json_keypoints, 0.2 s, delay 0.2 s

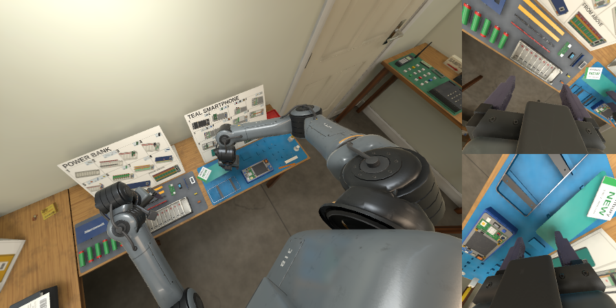R 388 -285 59, -1 -11 -99, 84 54 -7, 63. L 495 85 222, 0 0 -100, 0 -100 0, 94. Base. Head -52 66. Camera 197 -47 902, 25 -32 -91, -79 -62 0
{"right": {"points": [388.3, -271.6, 178.0, 352.7, -307.5, 61.4, 422.6, -262.7, 56.0]}, "left": {"points": [495.2, 85.5, 342.2, 495.1, 28.3, 222.2, 495.1, 142.3, 222.1]}, "base": [0.0, 0.0, 0.000], "head": [-0.906, 1.152]}

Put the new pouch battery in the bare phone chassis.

{"right": {"points": [457.1, -189.6, 173.0, 411.3, -221.5, 58.8, 490.2, -196.5, 50.6]}, "left": {"points": [495.3, 86.2, 341.3, 495.3, 29.2, 221.3, 495.3, 143.2, 221.3]}, "base": [0.0, -0.1, 0.000]}
